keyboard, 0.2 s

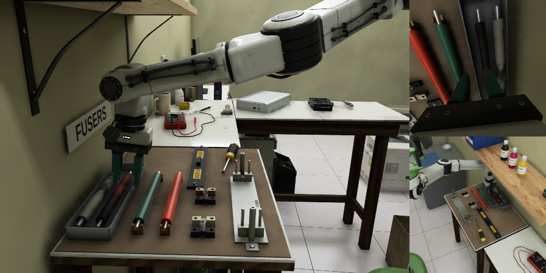R -179 332 722, -12 99 0, -99 -12 4, 36. Base. Camera 398, 0 31 95, 100 0 0

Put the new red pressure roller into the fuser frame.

> d39 s10 l3
